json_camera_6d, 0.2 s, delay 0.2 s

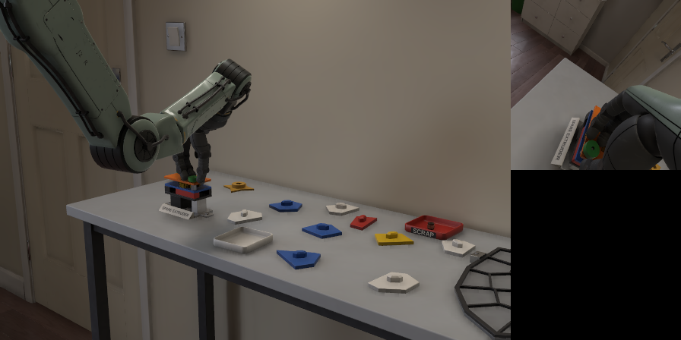R -143 10 1612, 2 97 24, -65 -18 74, 29, tips 20 32 149, 31 80 150, 9 80 150, -14 48 79. Camera 499, -1 -97 -24
{"arm": {"position": [-0.143, 0.010, 1.612], "rotation": [-0.760, 0.170, -0.627, -0.650, -0.176, 0.739], "gripper": 0.029, "thumb": [0.020, 0.032, 0.149], "index": [0.031, 0.080, 0.150], "middle": [0.009, 0.080, 0.150], "ring": [-0.014, 0.048, 0.079]}}

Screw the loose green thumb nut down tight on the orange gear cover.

{"arm": {"position": [-0.143, 0.010, 1.612], "rotation": [-0.760, 0.170, -0.627, -0.650, -0.175, 0.740], "gripper": 0.021, "thumb": [0.020, 0.038, 0.149], "index": [0.031, 0.083, 0.150], "middle": [0.008, 0.073, 0.150], "ring": [-0.014, 0.048, 0.079]}}
